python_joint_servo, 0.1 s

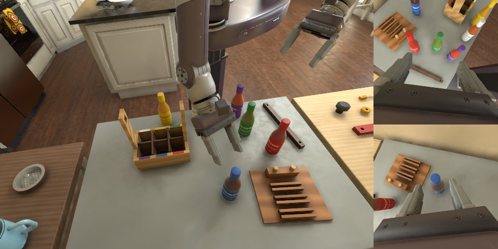R joints 49 14 64 91 124 34 14, 395 -419 205, 66 -5 -75, -8 -100 0, 56. L joints -18 12 34 116 81 39 28, 322 -43 300, -5 -64 -77, -100 9 0, 94. Torso joints 877. Base. Camera 546 -636 614, -55 36 -75, 61 79 -7
right.servo_j([0.861, 0.241, 1.125, 1.581, 2.171, 0.596, 0.236])
right.gripper.move(0.056)
left.servo_j([-0.317, 0.210, 0.598, 2.025, 1.422, 0.681, 0.482])
left.gripper.move(0.094)
torso.move(0.877)
base.move(0.000, 0.000, 0.000)

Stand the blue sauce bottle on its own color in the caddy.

right.servo_j([0.854, 0.288, 1.105, 1.578, 2.200, 0.619, 0.203])
left.servo_j([-0.316, 0.201, 0.615, 2.015, 1.418, 0.682, 0.485])
